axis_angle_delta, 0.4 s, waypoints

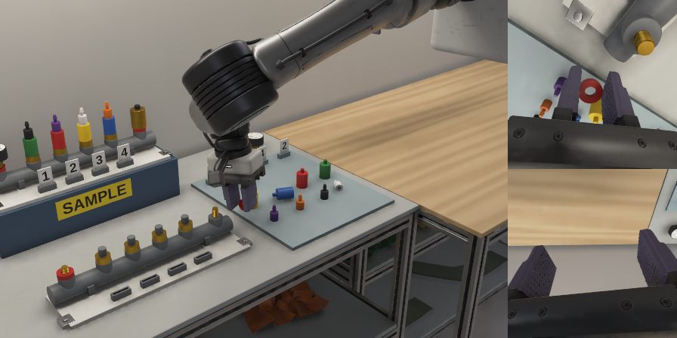R 380 -202 1057, 0 0 -100, 0 100 0, 94. L 338 357 822, -14 -4 -99, 96 24 -14, 26. Base. Camera -408 1152 1428, 60 -67 -44, -75 -66 -1

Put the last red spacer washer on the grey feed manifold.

right position: 0.0 0.0 0.0
left position: 0.2 2.2 3.8; rotation: 0.37 0.05 0.93 23.8; gripper: 0.0
base: 0.0 0.0 0.0
